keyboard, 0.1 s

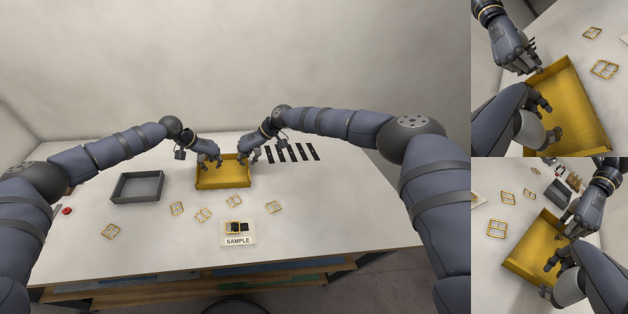R 47 523 474, 0 100 1, -100 0 -6, 9, tips 15 27 124, 20 63 124, 6 40 74, -9 34 75, -21 40 56. L -94 533 459, -1 100 0, -97 -1 -25, 16, tips 18 -27 124, 15 -72 126, 6 -44 74, -10 -40 67, -21 -39 60. Base. Head 0 46. Camera 580, 0 72 69, 100 0 0

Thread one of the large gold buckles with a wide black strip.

R> d1 r8 z7 index -2 1 0 middle 0 1 -1 ring -1 2 -3 L> r8 z4 thumb 0 0 -1
